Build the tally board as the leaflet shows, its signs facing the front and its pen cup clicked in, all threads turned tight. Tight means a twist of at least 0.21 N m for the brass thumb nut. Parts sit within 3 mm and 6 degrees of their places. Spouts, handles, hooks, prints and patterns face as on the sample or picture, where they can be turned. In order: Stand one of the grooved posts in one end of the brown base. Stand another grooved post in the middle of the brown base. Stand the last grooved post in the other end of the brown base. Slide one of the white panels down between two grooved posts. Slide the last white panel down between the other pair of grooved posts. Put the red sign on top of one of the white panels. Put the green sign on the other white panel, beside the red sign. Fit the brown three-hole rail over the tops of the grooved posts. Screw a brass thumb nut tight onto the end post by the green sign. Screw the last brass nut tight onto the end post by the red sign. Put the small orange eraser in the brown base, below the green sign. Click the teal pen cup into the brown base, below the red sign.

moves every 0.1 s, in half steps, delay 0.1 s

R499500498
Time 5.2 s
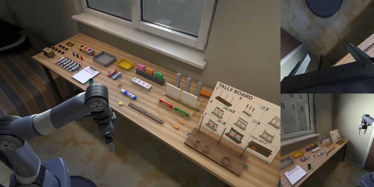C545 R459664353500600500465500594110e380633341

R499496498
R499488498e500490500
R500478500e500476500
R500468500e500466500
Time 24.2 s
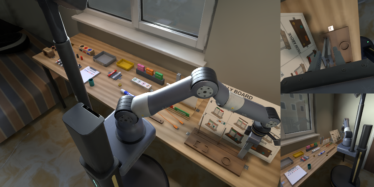C545 R624720371500600500437500422035e551619382

R498484501499500498509
R498464501
R497436500
R496416501
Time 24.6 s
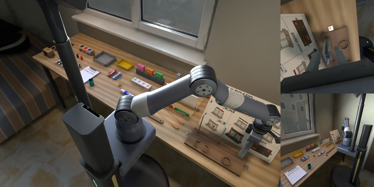C545 R624717371500600500437500422044e550617382

R494414505
R489426511
R473444531
R455460553
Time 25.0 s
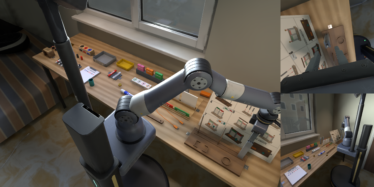C545 R623698373501600499437500422044e545610383

R438474577
R428484592
R427492601
R430496606
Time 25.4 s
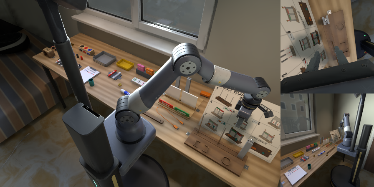C545 R609693391501600499437500422044e534599391

R431500610
R435502612
R439502614
R444502613503500500500
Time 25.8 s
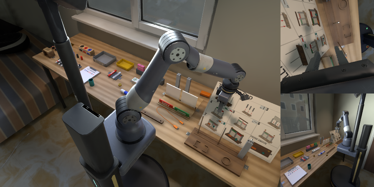C545 R595694415501600499437500422044e524592401

R447502618
R453504618
R457504620
R461502622
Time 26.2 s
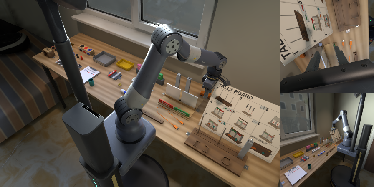C545 R585694437501600500437500422044e518590410

R465502624
R469506623
R475510624
R478514621
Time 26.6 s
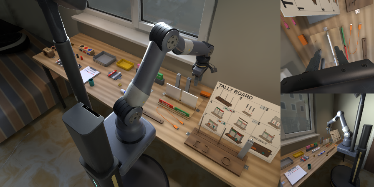C545 R577695465501600499437500422044e517593422

R484522612
R487528594
R492530567
R496530541
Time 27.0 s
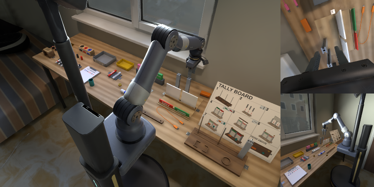C545 R573701491500600499437500422044e520602436

R499526521
R499518508
R500508500
R500502497
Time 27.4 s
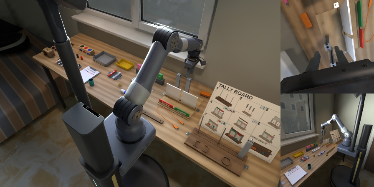C545 R573706496501600500437500422044e521606441

hold
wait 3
R499498496
R501498494
hold
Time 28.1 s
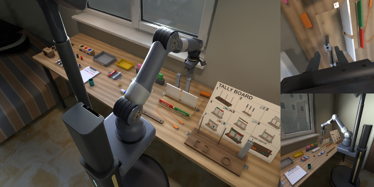C545 R573706495500600500437500422044e522606441

hold
hold
R499510498500500500494
R499524498
R499542498
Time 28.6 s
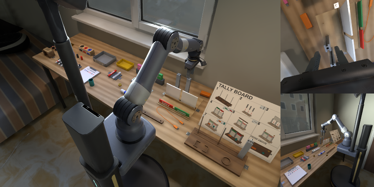C545 R573707495500600500437500422044e522607441

R499554498
R499550498
R499540498
R499528498
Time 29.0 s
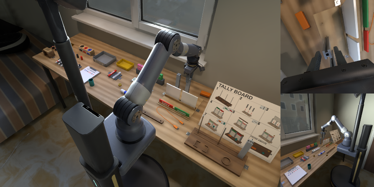C545 R573717495500600500437500422039e525611444

R499518498
R499508498
hold
hold
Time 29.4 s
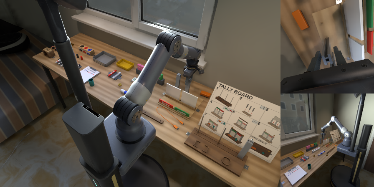C545 R573723495500600500437500422038e526613445

R500498497
R500498497501500502462
hold
R499498498500500500500
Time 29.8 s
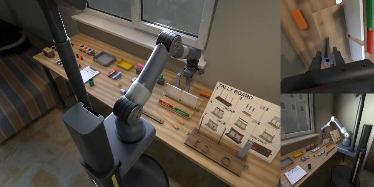C545 R573723495500600500437500422029e526613445

hold
hold
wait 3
R499484498
R499464498
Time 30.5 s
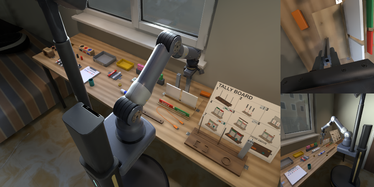C545 R573723495500600500437500422019e526613445

R499436496
R499416493
R499412486
R496422475
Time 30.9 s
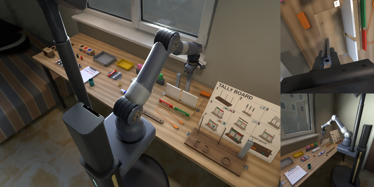C545 R573710495500600500437500422019e523607442

R495428461
R494432447
R494436434
R495438422
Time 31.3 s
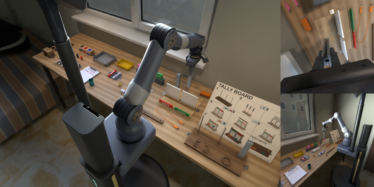C545 R572694487500600500437500422019e517598433

R498442407
R501448398
R504452388
R510454380
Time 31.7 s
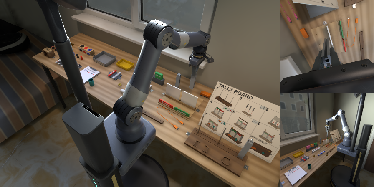C545 R572682468500600501437500422019e510589420

R518460377
R523466377
R531468374
R537472379
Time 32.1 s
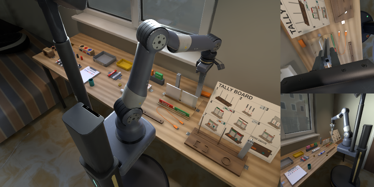C545 R575673441500600501437501422019e504584407

R546476380
R551480381
R556488387
R558496396
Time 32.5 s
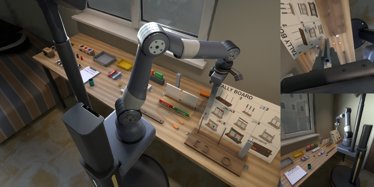C545 R585668415500600501437500422019e506583399

R555506414
R548516429
R538526448
R526532465
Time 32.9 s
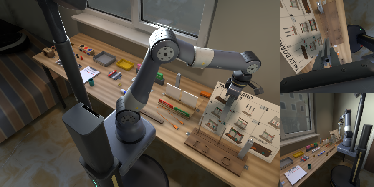C545 R596669396500600501437500422019e515587394

R512528483
R505522493
hold
hold
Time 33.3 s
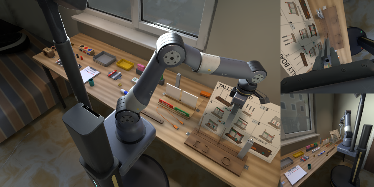C545 R600675390500600500437500422019e520589392

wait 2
R498500501
R497500502
hold
R498498501
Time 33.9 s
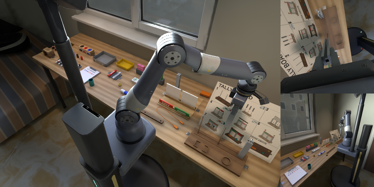C545 R600676391500600500437500422019e520589392

hold
hold
R500502500
R499506498
R499510498
